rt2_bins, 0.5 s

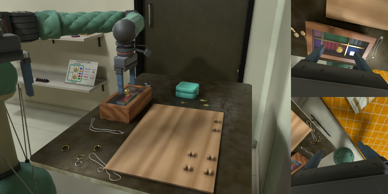R 772 -67 246, 0 0 -100, 0 -100 0, 110. L 591 419 101, 0 0 -100, 41 -91 0, 94. Camera 1320 -184 441, -66 64 -38, 70 72 -1

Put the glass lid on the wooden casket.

0 128 128 128 128 128 128 0 108 148 189 128 128 128 0
